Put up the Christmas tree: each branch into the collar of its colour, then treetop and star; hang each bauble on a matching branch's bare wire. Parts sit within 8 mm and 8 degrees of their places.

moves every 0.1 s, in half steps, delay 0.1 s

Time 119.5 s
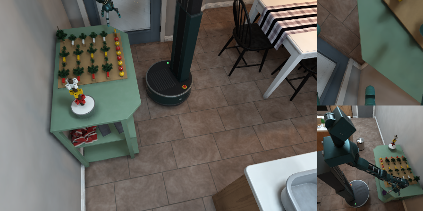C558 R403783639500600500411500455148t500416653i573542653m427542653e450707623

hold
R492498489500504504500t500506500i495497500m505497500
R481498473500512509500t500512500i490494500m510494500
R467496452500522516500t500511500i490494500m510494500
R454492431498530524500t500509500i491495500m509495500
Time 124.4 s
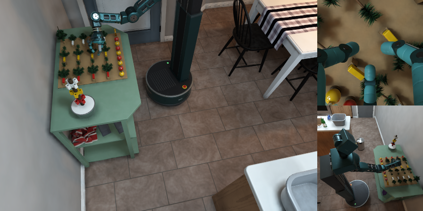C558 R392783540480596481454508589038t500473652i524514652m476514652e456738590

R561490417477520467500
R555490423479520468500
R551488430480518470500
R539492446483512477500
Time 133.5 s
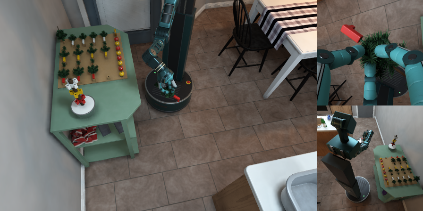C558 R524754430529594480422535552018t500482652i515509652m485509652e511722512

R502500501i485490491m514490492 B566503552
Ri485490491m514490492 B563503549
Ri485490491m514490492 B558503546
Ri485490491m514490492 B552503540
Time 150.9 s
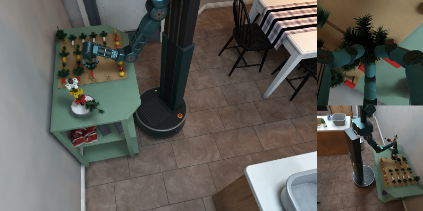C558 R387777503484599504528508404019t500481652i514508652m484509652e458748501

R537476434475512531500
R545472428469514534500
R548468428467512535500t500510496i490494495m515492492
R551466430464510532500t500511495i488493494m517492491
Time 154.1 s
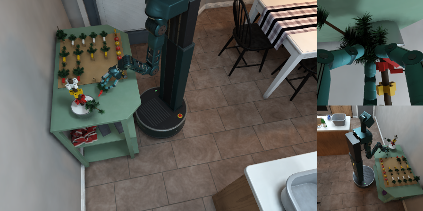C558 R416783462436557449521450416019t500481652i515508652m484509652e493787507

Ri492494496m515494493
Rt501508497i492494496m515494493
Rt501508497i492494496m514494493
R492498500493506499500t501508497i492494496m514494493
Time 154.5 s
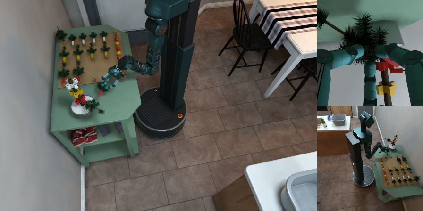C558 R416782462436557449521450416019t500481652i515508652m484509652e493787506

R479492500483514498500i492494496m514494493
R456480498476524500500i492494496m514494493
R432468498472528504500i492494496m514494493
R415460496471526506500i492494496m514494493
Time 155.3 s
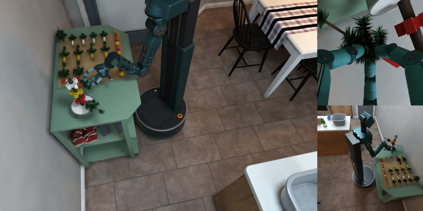C558 R389768459421537450501420440019t500481652i515508652m484509652e476783499

R429440469442510484500t501510495i490492494m517493491
R437438471439508481500t501512495i488491493m519492490
R445438472438508477500t501512495i488491493m519492489
R452442473439508475500t501512495i488491493m519492489
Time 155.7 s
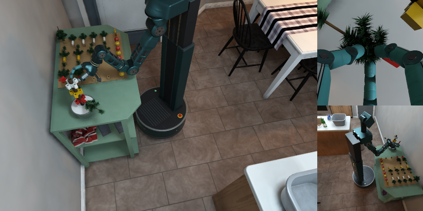C558 R374755452421524443485403480019t500481652i514508652m484509652e459775496

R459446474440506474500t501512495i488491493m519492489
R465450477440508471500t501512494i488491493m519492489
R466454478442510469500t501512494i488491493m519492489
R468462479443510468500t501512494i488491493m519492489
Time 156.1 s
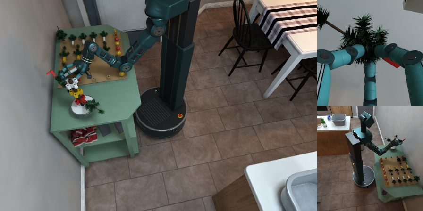C558 R365743446421514440465410525019t500481652i514508652m485509652e448768498

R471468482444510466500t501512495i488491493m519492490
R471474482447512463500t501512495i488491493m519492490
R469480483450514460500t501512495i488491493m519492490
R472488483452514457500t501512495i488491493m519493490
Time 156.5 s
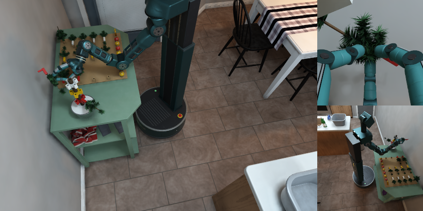C558 R358736442419511442448440561014t500483652i513507651m487507651e443764498

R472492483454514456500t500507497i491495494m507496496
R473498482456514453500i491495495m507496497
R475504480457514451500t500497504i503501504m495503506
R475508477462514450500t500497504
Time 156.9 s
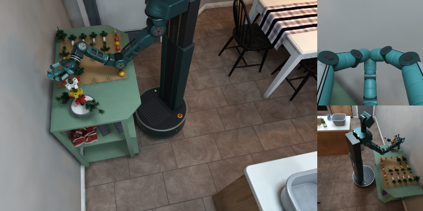C558 R351735438418520446443484581000t500491649i507504649m495503647e440761497

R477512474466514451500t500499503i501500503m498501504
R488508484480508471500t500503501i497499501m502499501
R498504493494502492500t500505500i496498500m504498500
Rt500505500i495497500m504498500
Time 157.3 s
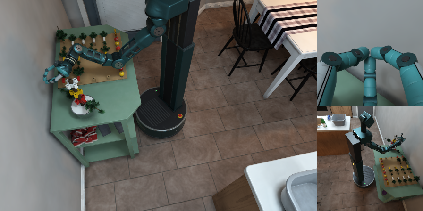C558 R348737434422532447449516585002t500490653i508505653m492505652e437757495

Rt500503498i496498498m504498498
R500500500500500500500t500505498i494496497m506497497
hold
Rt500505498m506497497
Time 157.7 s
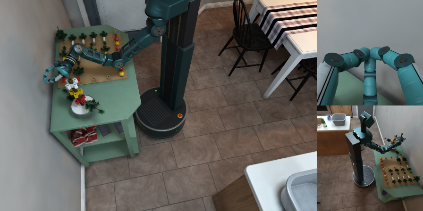C558 R348737434422532447449517585000t500492653i507504653m493504653e438757495

R501502501499500499500
R506512511498498490500t500497499i502501499m498501499
R513528525495496479500t500482500i515509500m485509500
R521546540491496465500t500476500i523513500m477513500
R526558552489496455500t500477500i521512500m479512500
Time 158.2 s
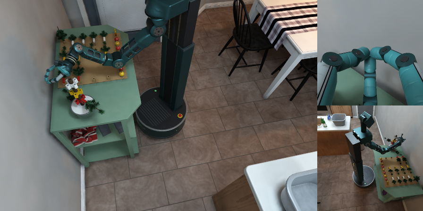C558 R349740437425537445450522583007t500487653i510506653m490506652e438758497

R530564556487496451500
R532566558487498451500
R532564555487498454500
R528556549489500458500i501501500m499501500
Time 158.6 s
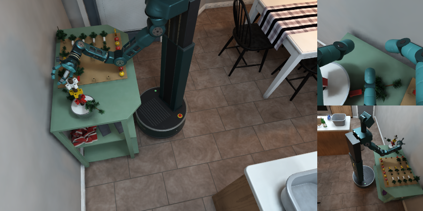C558 R356755448443555439460546579053t500464653i530517653m470517652e440762505

R523542537494500468500
R516526525496500480500
R508514512498502490500
hold
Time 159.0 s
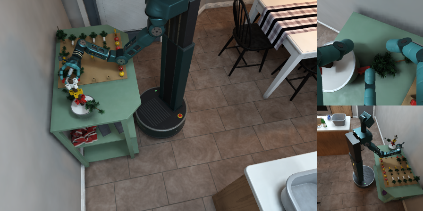C558 R362764457457563435473559576055t500464653i531518653m469518652e442765510

hold
hold
R509494511507498507500t500503500i497498500m502499500
R523488523514496515500t500505500i495497500m504498500
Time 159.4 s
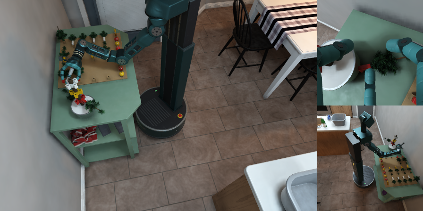C558 R362765457458564435474560576055t500464653i531518653m469518652e442765510

R540484533521494524500t500505500
R553482539527494530500t500505500i495497500m504498500
R558480546533496532500t500504500m504498500
R557482553537498533500t500501500i499500500m501499500
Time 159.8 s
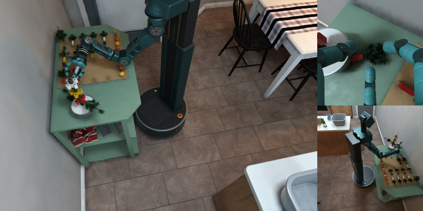C558 R370762464449565444463542583045t500470653i526515653m473516652e447769512

R552480562539502537500t500504499i495497498m505497499
R544480571539506540500t500501500i499500500m501499500
R537484579538508545500t500503499i496498499m503498499
R533492583533510548500t500499501i501501501m500500501
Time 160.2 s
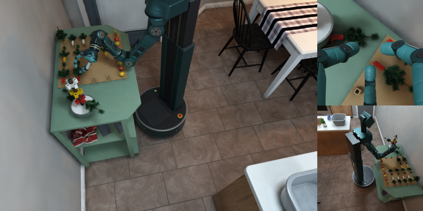C558 R380757478430561463457506590036t500473652i522513652m476514652e455774514

R533502580525510547500
R531510573519508541500
R526510555514506529500
R518508534511504518500
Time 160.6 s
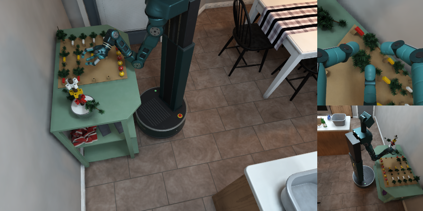C558 R387757496410539479467474591038t500472653i523513653m476514653e472783518

R507504517506504508500
hold
R499500499500500500500
hold
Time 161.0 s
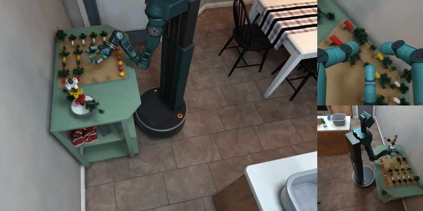C558 R389757501407532483472467590038t500472653i523513653m476514653e478785518

hold
B499500501
B492500510
B479500526
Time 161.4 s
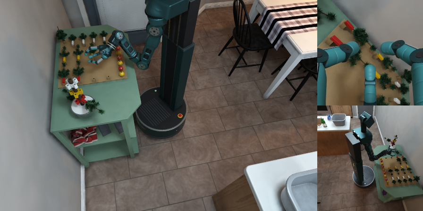C558 R390757501407532483472467590038t500472653i523513653m476514653e478785518

B464499543
R510496504 B453498557
B448497563
B448497564
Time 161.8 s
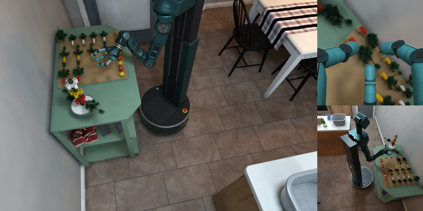C558 R407757494410533470459467585038t500472653i523513653m476514653e489785523

B453497557
B462498546
B475499529
R496502498 B490499511
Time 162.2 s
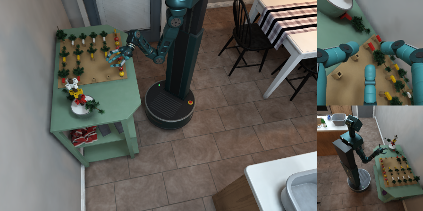C558 R427757491416532456446467578038t500472653i523513653m476514653e505785532

B507500503
B523500505
B537500511
B547500516
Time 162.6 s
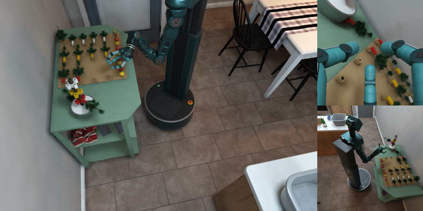C558 R426757485417532454445467577038t500472653i523513653m476514653e505785530

R498502497 B554501520
R499500498 B558501521
B557501519
B550500516
